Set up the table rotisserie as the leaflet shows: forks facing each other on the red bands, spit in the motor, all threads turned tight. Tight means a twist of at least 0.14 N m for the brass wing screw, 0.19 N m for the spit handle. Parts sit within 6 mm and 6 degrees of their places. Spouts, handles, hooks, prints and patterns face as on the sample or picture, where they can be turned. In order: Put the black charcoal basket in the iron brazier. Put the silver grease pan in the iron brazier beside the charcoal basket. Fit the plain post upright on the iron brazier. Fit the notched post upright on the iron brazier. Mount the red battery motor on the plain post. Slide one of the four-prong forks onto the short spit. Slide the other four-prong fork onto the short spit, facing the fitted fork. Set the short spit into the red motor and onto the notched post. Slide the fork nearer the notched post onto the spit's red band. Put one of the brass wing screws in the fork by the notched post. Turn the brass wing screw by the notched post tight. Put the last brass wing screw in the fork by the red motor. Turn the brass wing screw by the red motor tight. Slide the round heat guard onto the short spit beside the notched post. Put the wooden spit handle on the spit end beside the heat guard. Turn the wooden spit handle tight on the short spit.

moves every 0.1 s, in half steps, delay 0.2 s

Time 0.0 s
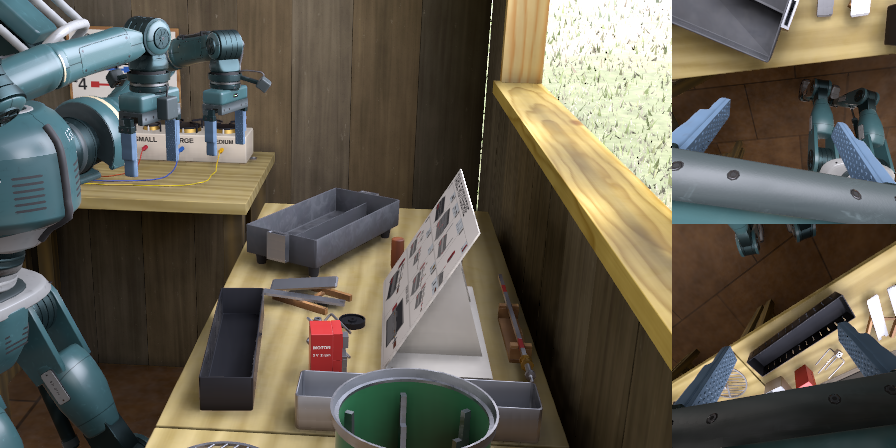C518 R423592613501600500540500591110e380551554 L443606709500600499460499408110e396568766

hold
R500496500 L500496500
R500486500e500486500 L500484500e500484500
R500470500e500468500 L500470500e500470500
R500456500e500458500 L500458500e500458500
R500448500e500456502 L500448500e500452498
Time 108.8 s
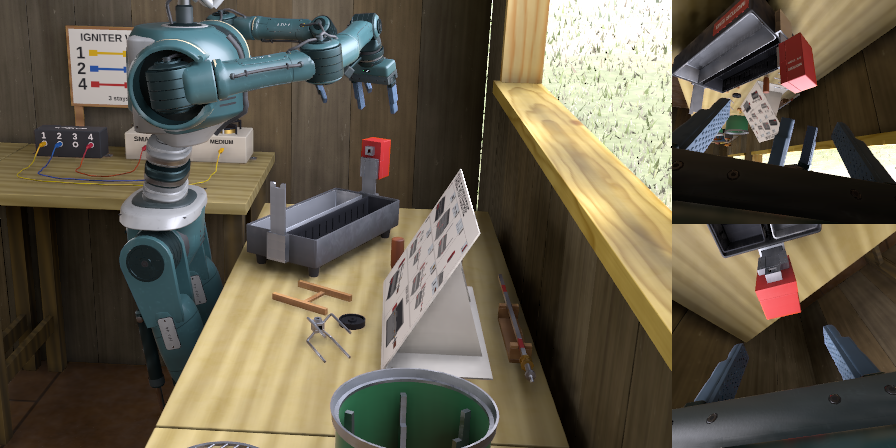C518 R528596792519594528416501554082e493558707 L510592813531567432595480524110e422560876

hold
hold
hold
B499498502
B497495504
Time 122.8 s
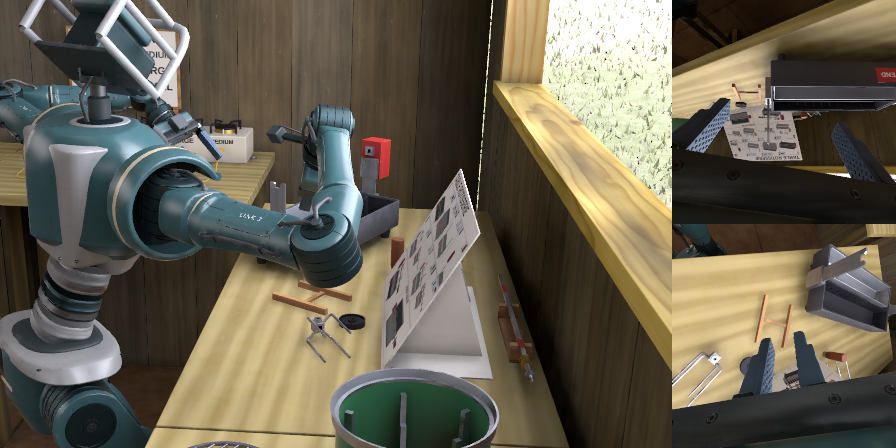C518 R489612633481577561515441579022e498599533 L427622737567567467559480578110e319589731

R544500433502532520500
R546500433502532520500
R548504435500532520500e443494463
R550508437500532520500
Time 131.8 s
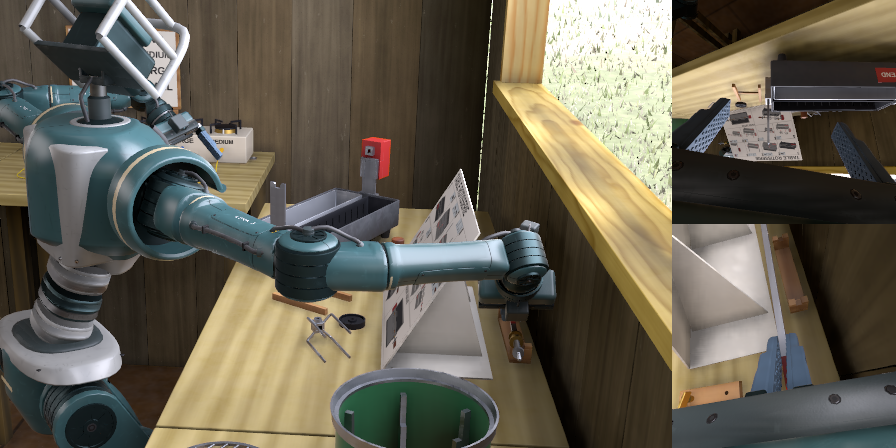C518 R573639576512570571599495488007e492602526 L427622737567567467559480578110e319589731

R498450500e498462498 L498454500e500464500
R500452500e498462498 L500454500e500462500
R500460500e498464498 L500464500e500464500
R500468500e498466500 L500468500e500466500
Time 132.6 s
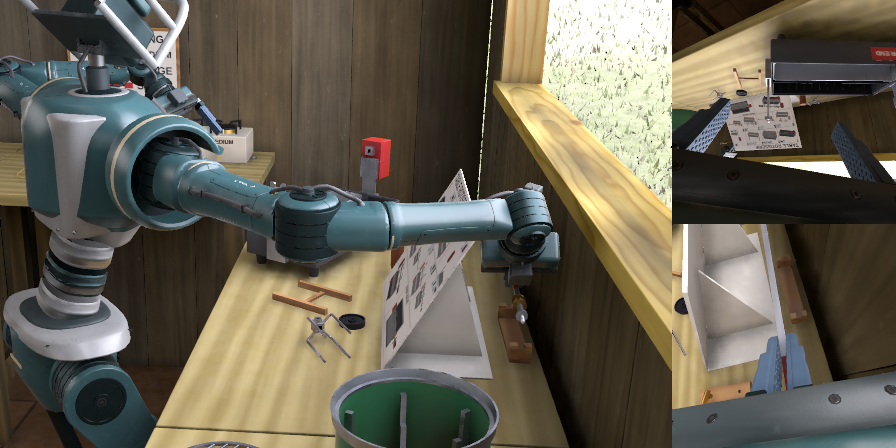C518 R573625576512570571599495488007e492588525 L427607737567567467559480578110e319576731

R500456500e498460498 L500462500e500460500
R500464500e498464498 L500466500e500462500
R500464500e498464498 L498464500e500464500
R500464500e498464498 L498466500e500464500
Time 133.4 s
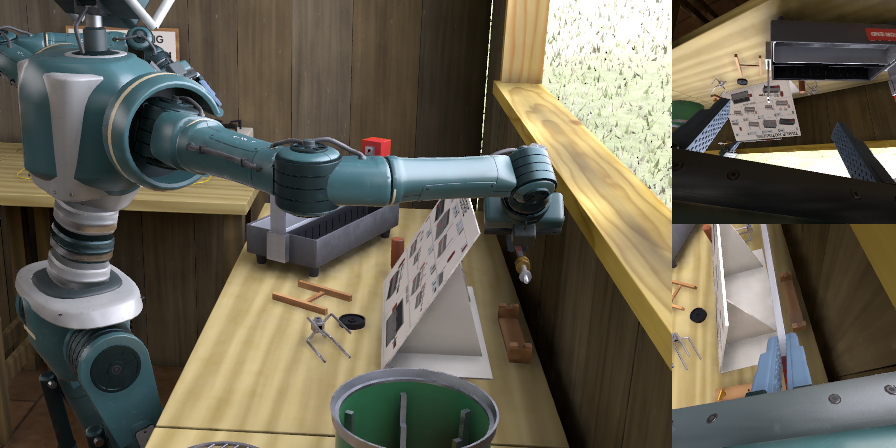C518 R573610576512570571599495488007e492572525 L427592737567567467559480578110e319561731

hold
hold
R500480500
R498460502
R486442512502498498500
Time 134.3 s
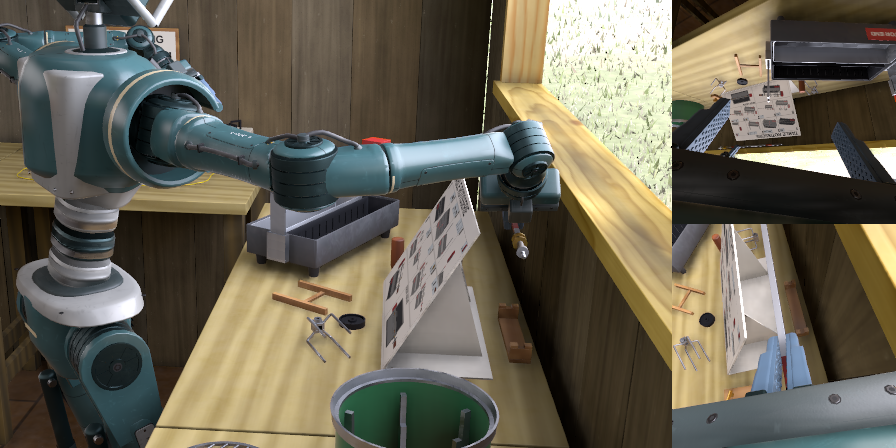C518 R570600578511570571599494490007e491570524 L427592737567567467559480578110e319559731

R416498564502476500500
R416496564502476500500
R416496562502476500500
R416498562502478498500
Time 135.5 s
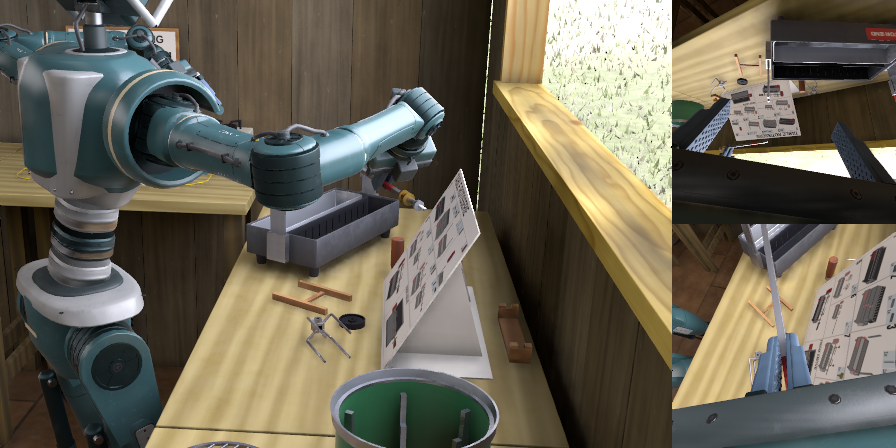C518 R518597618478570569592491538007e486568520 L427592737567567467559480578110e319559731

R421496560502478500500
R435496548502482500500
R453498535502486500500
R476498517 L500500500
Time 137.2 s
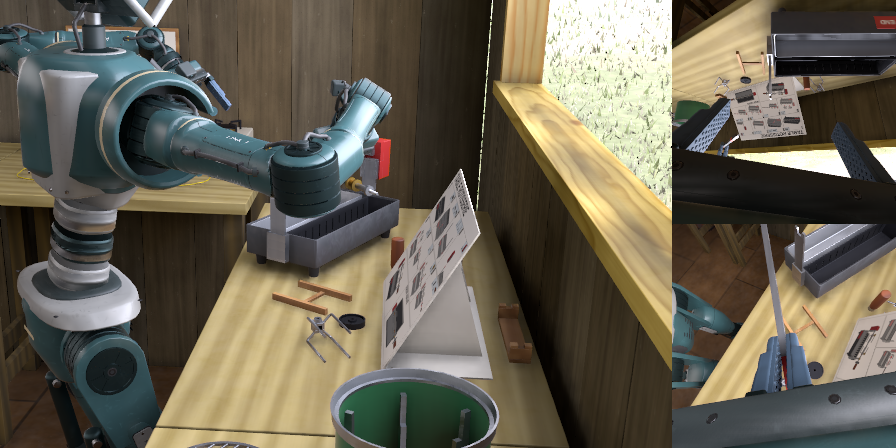C518 R495597629468570564584490553007e490572523 L434592734565567463564480574110e326559735

B496501435
B495501429
B495501424
B495501421
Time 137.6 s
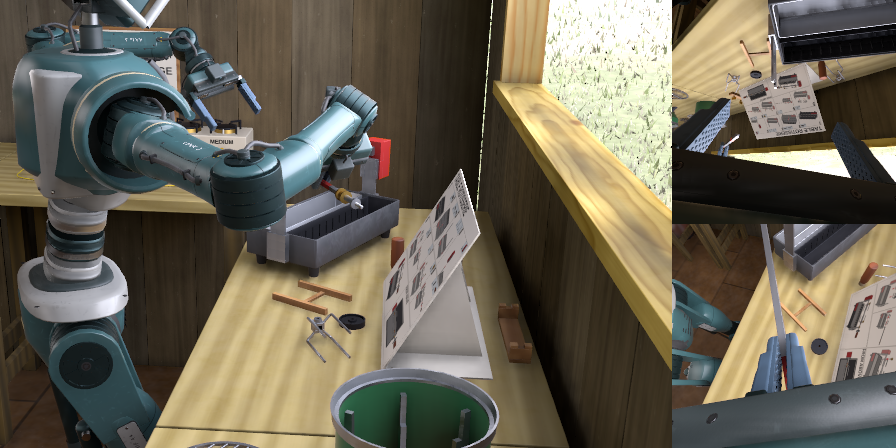C518 R494597611479570568592490538007e471572508 L451592726558567453575480563110e344559744

B495501419
B495501417
B495502417
B495502418
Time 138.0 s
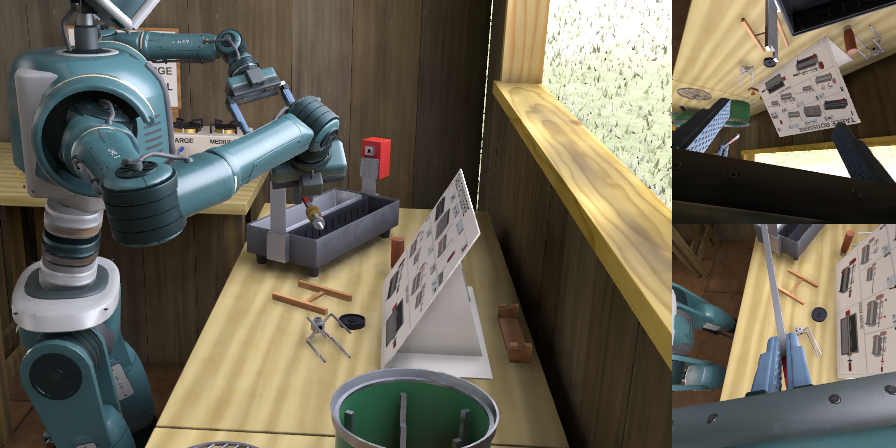C518 R487597588495570571598490516007e441572493 L472592709545567441588480544110e372559751

B495501421
B495501424
B495501429
B496501434
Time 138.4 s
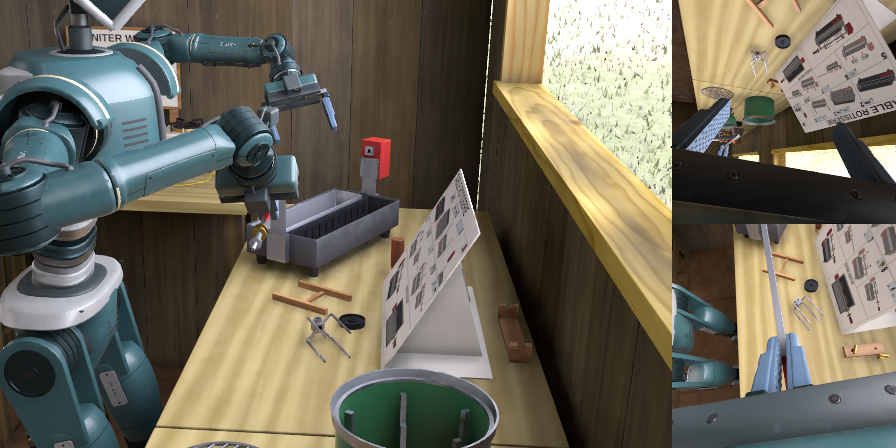C518 R475597566513570570599490492007e407572484 L489592687529567432596480521110e402559752

B497501441
B497501449
B497500457
B498500465
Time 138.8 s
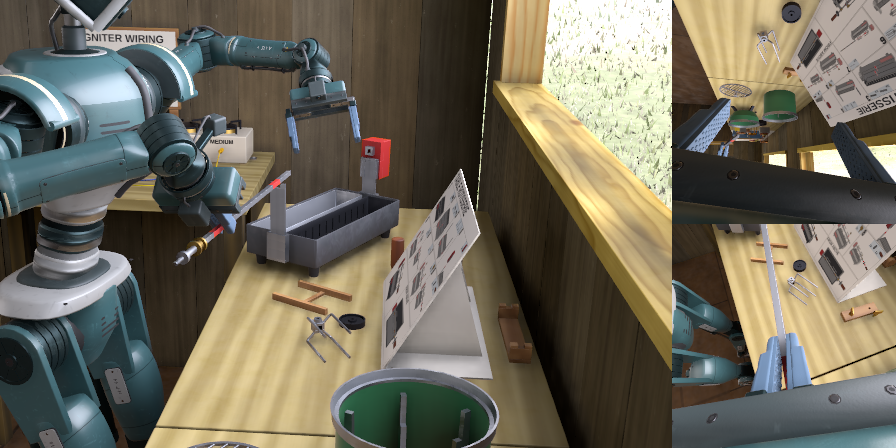C518 R461597550526570567596490473007e379572484 L498592666515567427598480502110e427559747

B498500475
B499500485
hold
hold
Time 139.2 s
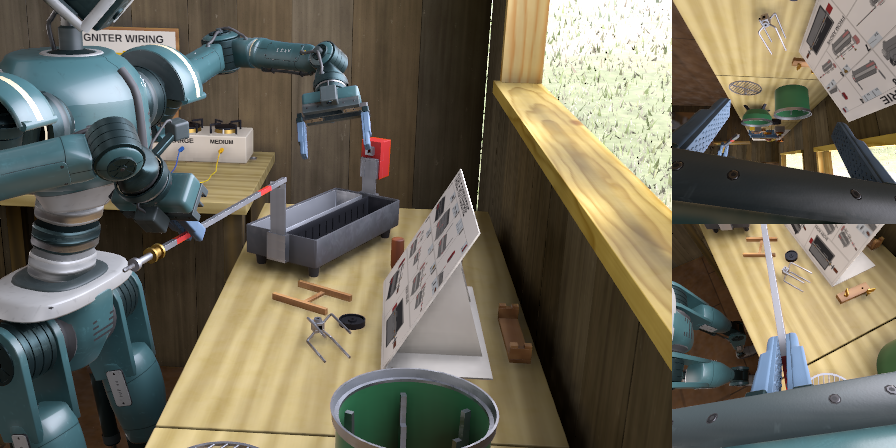C518 R452597543533570563592490463007e363572486 L502592654508567426598480492110e439559742

L500502498502500500466 B500500500
L500512492506498502500
L498526482512494504500
L499542470522490507500
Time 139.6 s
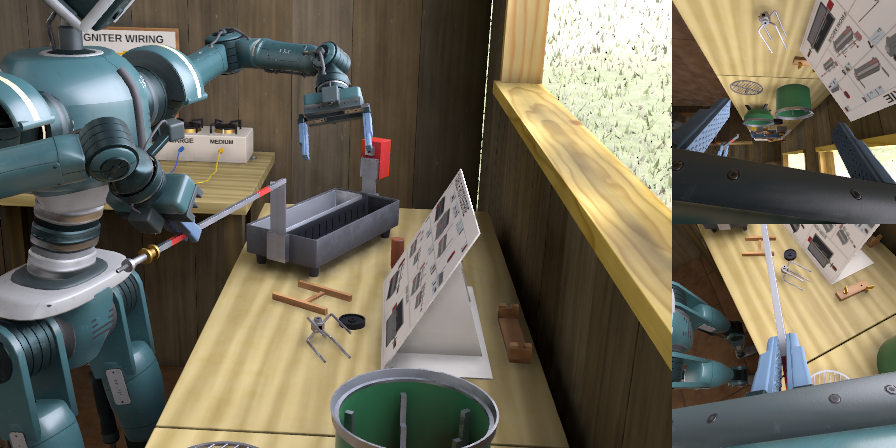C518 R451597542534570563592490462007e362572486 L502593653507567426597480491109e440559742

L499552462528488509500
L499558458530486511500
L499558460530484509500
L499556460530484509500
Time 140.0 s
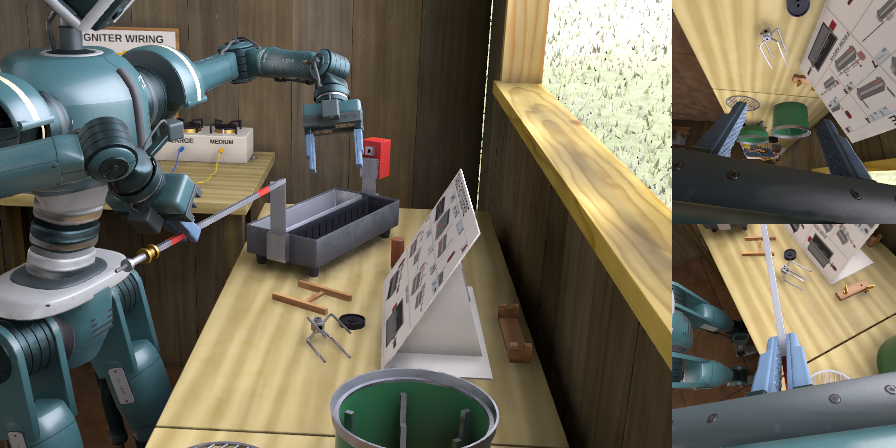C518 R451597542534570563592490462007e362572486 L502601647507577437599486494076e449566739

L499554460530484509500
L499556460532484509500
L497556460532484509500e568546426
L495554460532486509500
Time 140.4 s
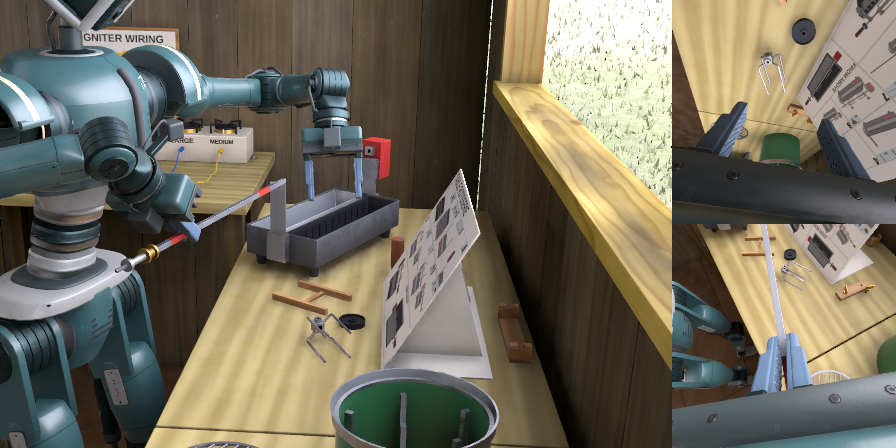C518 R451597542534570563592490462007e362572486 L501613638507589455600493503076e465581729

L495554462530486507500
L495554462530486509500
L495554462530486509500
L495554462532486509500
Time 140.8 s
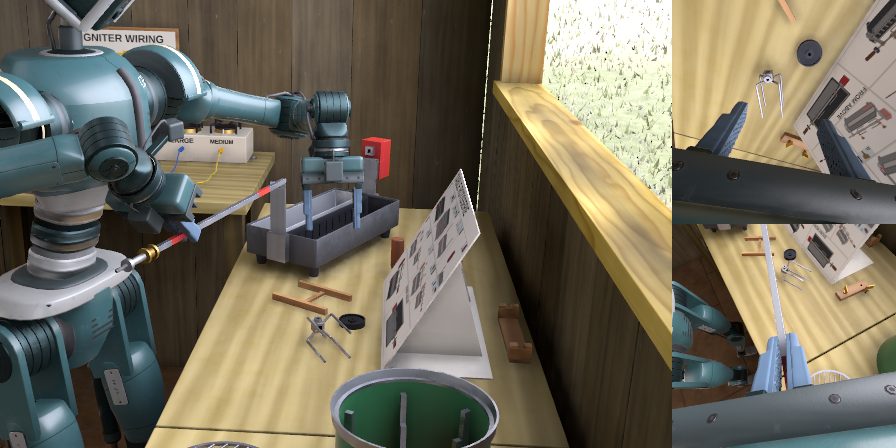C518 R451597542534570563592490462007e362572486 L501625629505597477599498513076e478590712

L495552462530484509500e532516415
L495552460530484509500e532496419
L495552462530486509500e532480417
L495550462530486509500e526480413
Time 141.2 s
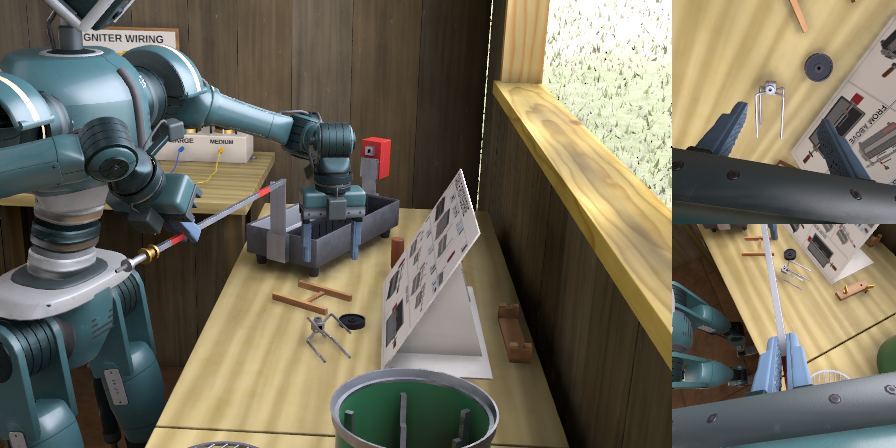C518 R451597542534570563592490462007e362572486 L499636621498600500597502523076e486596694

L495548462528486509500e520482412
L495540468522488507500e514482424
L497528478516492504500e507486444
L498514490508496502500e503492470
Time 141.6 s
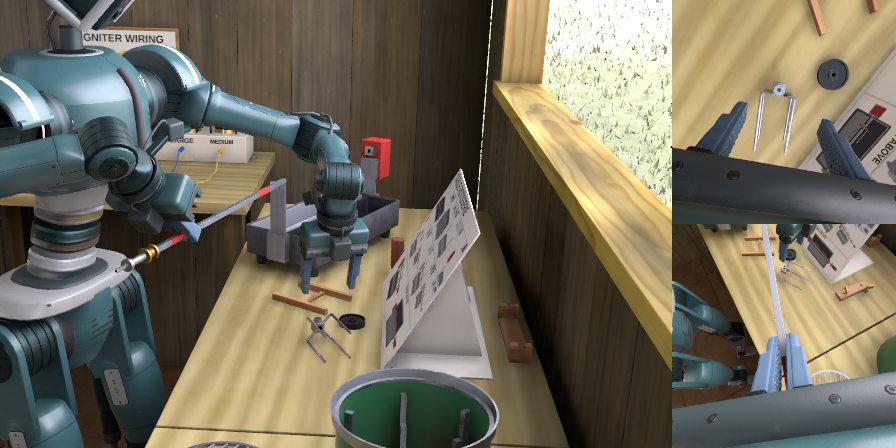C518 R451597542534570563592490462007e362572486 L498646613491598519594502533076e492592676

hold
L500500500
hold
L500502500
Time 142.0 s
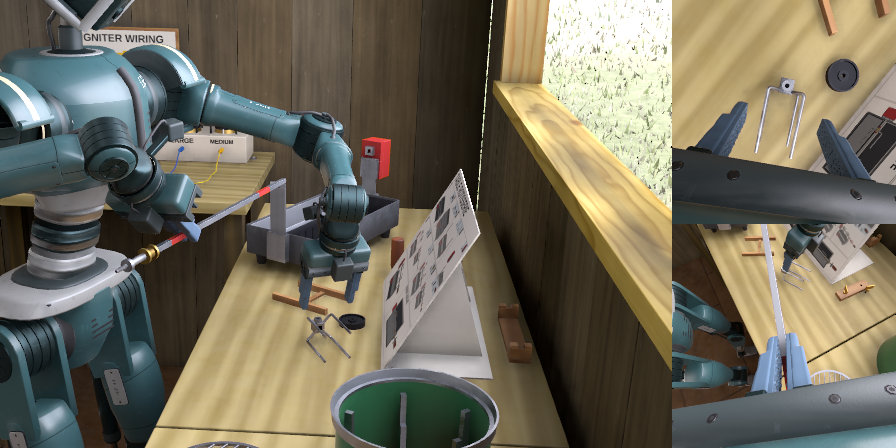C518 R451597542534570563592490462007e362572486 L498651609487595529593501538076e493590668

L500514500
L500528500
L500538500
L498544500
L500542500
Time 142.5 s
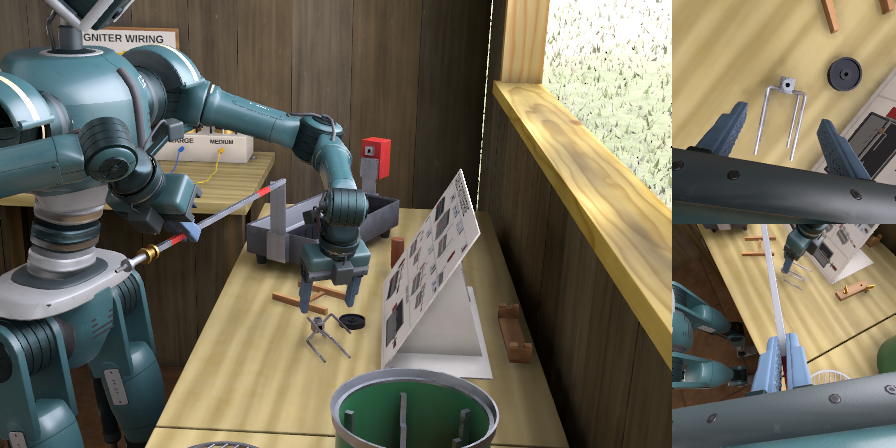C518 R451597542534570563592490462007e362572486 L498654609487595529593501538076e493592668

L500538502
L500522500
hold
hold
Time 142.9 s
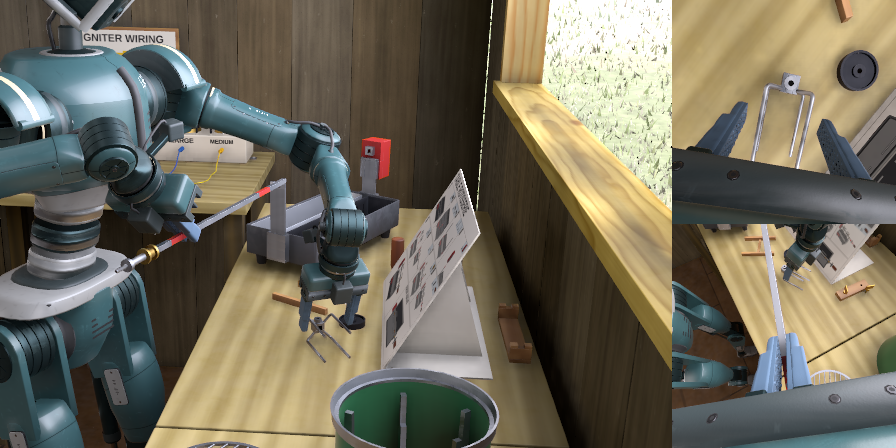C518 R451597542534570563592490462007e362572486 L498663609487595529593501538076e491595667

hold
L500500500502500500460
L500500500502500500460
L500498500500500500460
L500498502500500500460
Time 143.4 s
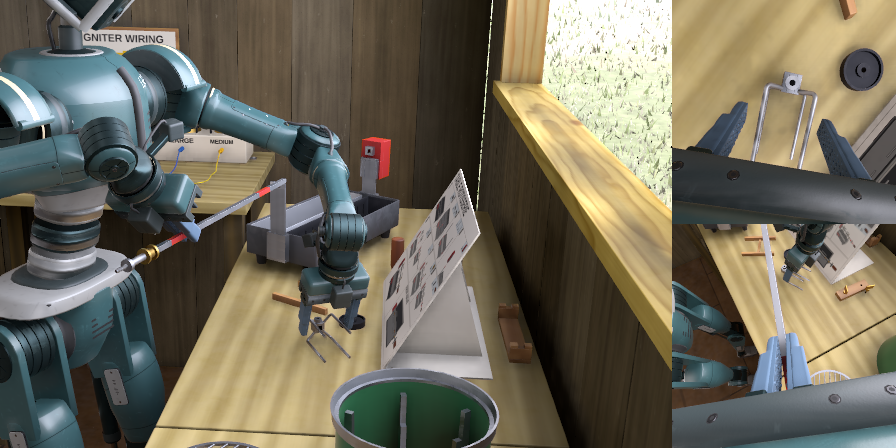C518 R451597542534570563592490462007e362572486 L498664609487595529593501538076e491596666

L500500502500500500460
L500500500500500500490
L500500500500500500490
L500500500500500500490
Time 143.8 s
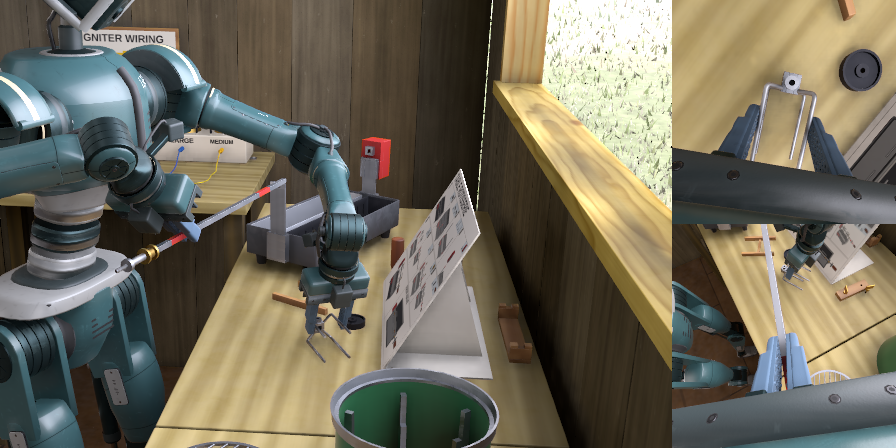C518 R451597542534570563592490462007e362572486 L498664609487595529593501538051e491596666

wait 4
L500484500
L500466500
L500438500
L500416500e514454510
L500404500e518432506
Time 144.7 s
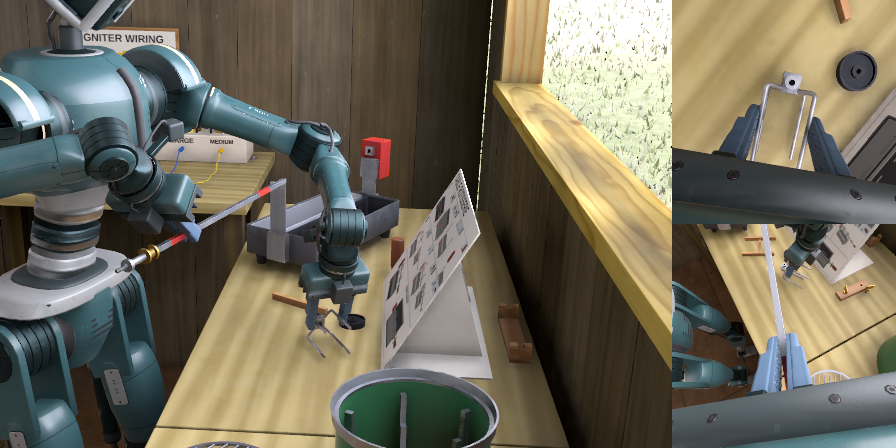C518 R451597542534570563592490462007e362572486 L498660609487595529593501538051e492594667

L500400500e518414502
L500400500e512408504
Re500498500 L500400500e506410502
L500400500e502406498
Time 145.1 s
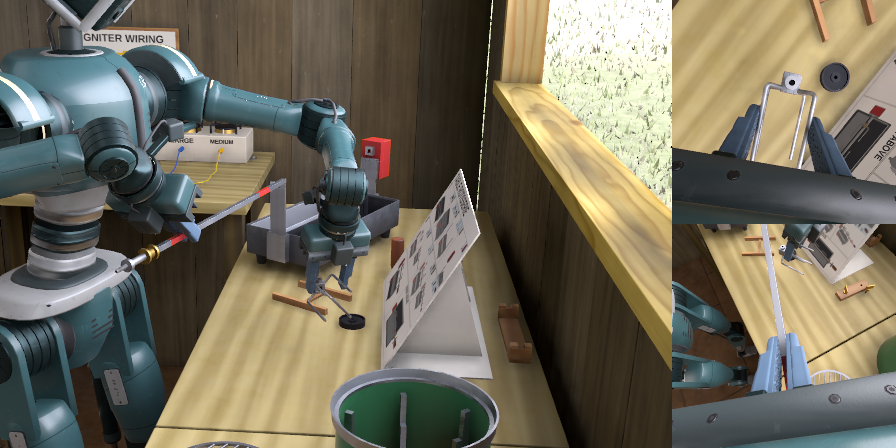C518 R451597542534570563592490462007e362572486 L498644610487595529593501537051e495581669

Re500506500 L500400500e496410498
L502398500e490410500
L500400500e484414500
L500398500e478408497
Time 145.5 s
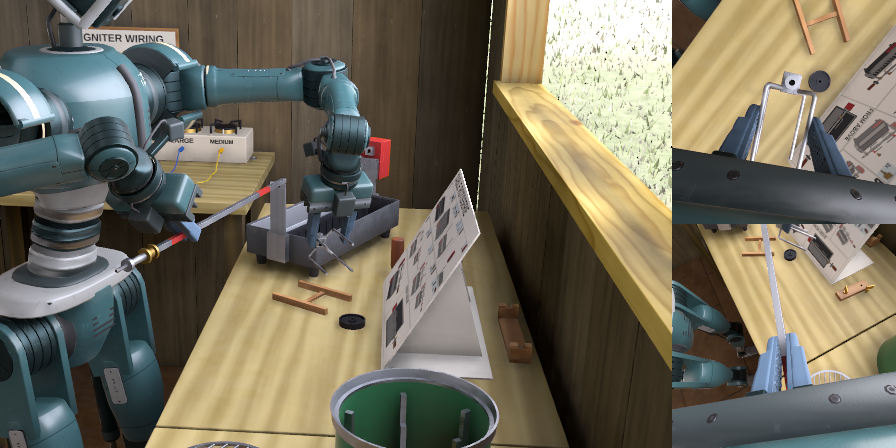C518 R451597542534570563592490462007e362572486 L498620610488595529593501537051e496561669

L500400500e474412495
L500400500e468414495
L500400500e460414493
L500400500e456420491
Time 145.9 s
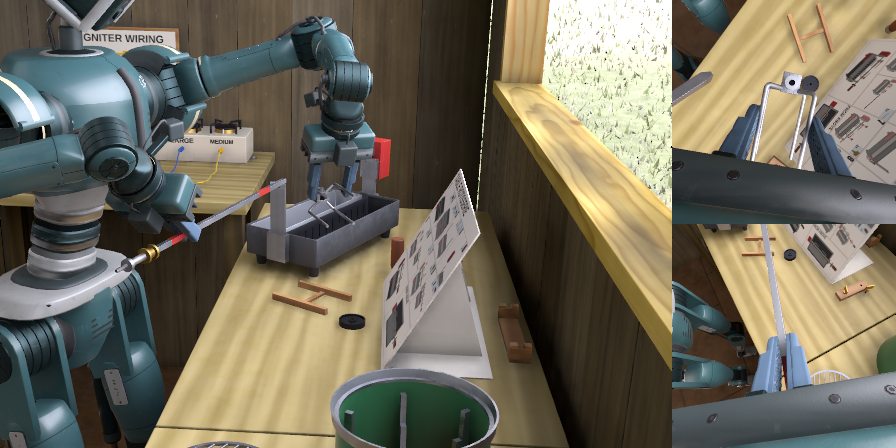C518 R451597542534570563592490462007e362572486 L497599610488595530593500537051e491543668

L500402500e460436489
L500420500e472456491
L500444500e478470491
L500472500e486482494
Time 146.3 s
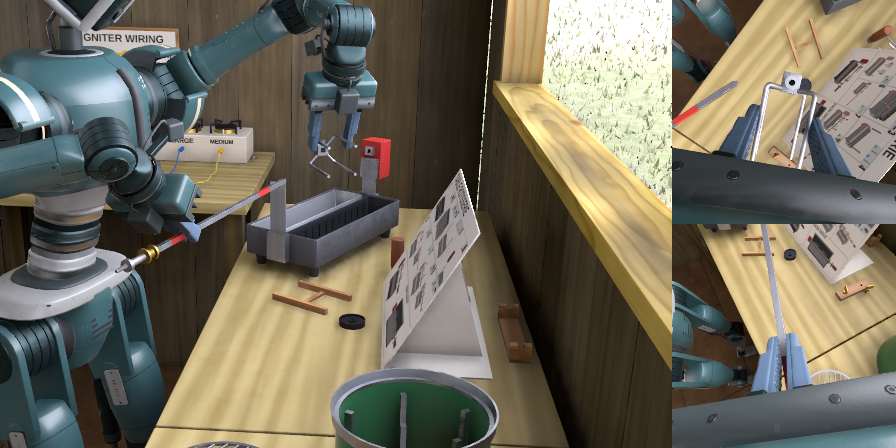C518 R451597542534570563592490462007e362572486 L497578610488595530593500537051e483527666

hold
hold
hold
hold
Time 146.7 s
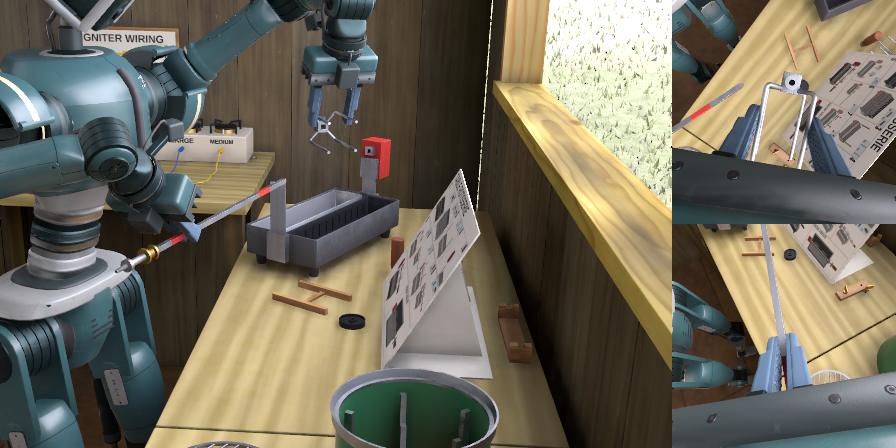C518 R451597542534570563592490462007e362572486 L497571610488594530593500537051e480522665

hold
B500502500
B499505500
B498509500
B498513500
L500498502 B497517500
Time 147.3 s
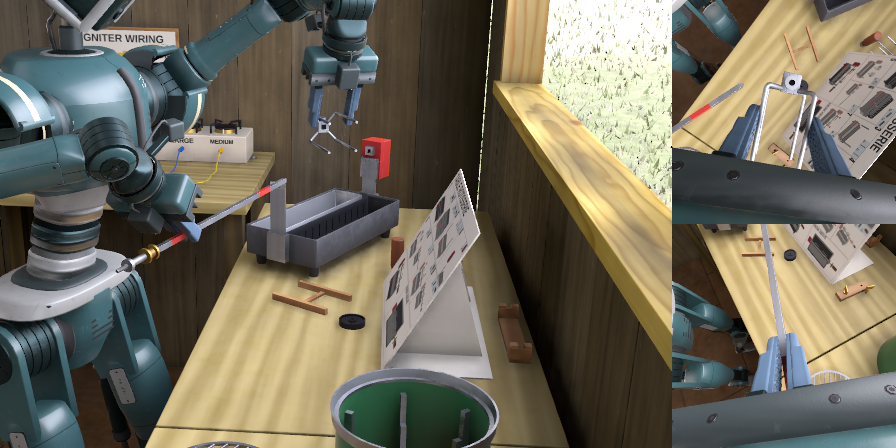C518 R451597543534570563592490462007e362572487 L497571611488594531593500537051e480522666

B496520500
B496523500
B496526500
B495529500
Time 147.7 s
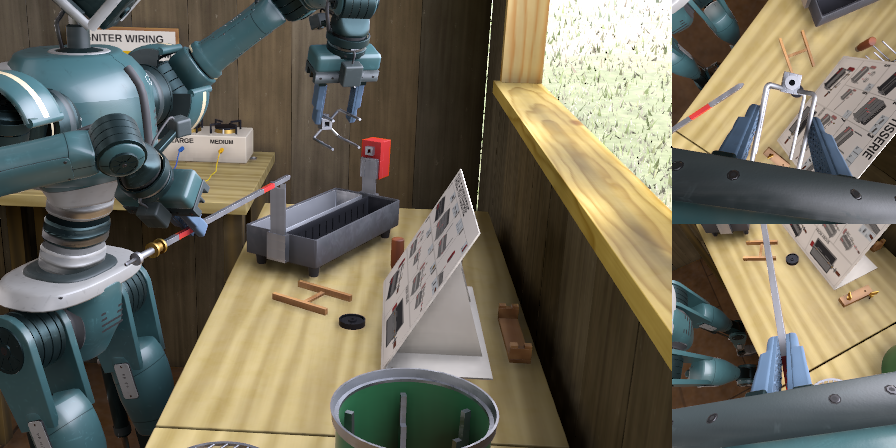C518 R452597548534570563592490462007e363572493 L499571616488594531593500537051e481522673

B494531500
B494534500
B494536500
B493537500
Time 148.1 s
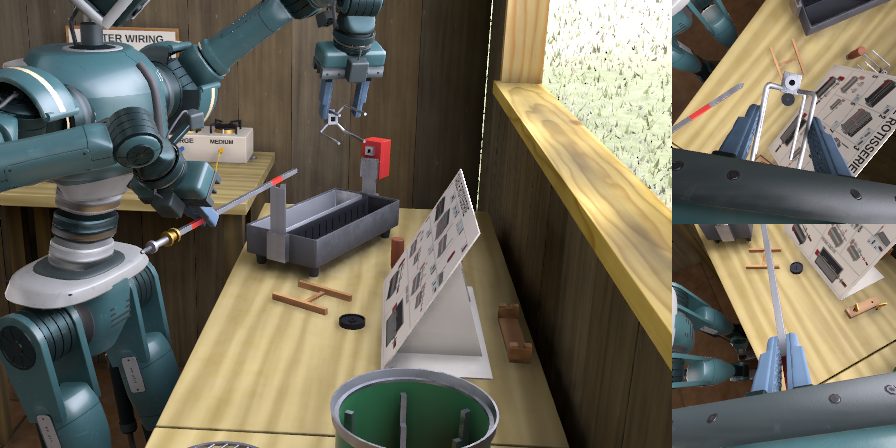C518 R455597561534570563592490462007e366572505 L502571630488594531593500537051e484522685

B493538500
B493539500
B493539499
B493539499
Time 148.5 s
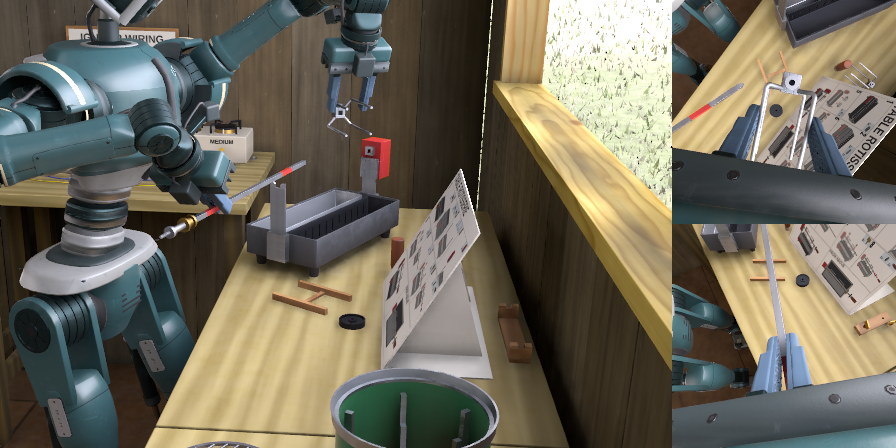C518 R459597577534570563592490462007e369572521 L505571645488594531593500537051e488522700

B493540500
B493539500
B493538500
B493536500
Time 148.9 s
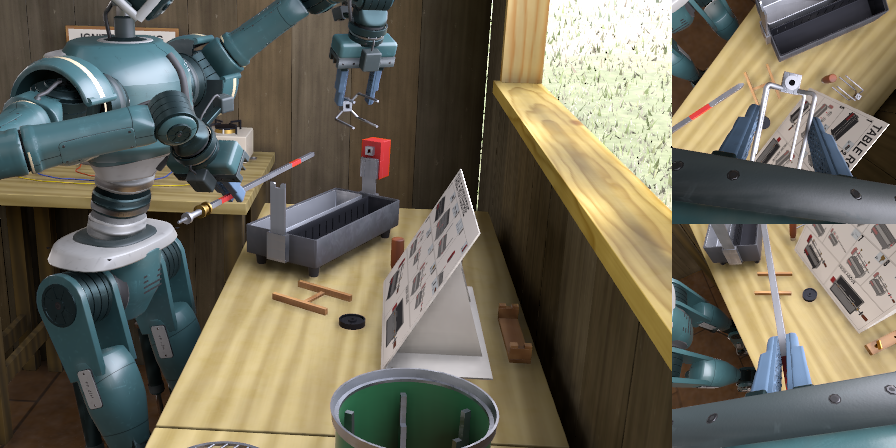C518 R462597593534570563592490461007e373572537 L509571662488594531593500537051e491522717

B494535500
B494533500
B495531500
B495528500
